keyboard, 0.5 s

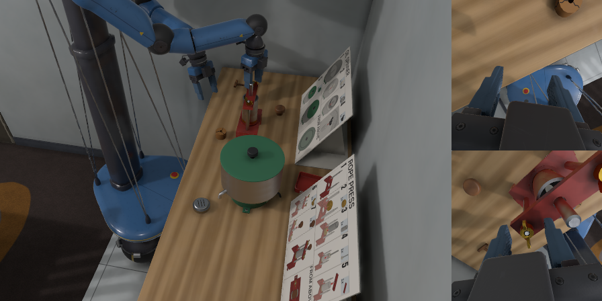R 100 868 1220, 0 100 0, -66 0 -75, 48. L -74 979 1299, 23 94 -25, -74 0 -68, 64. Base. Camera 1083, 0 71 70, 100 0 0

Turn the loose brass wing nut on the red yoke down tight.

R> d2 r10 w11
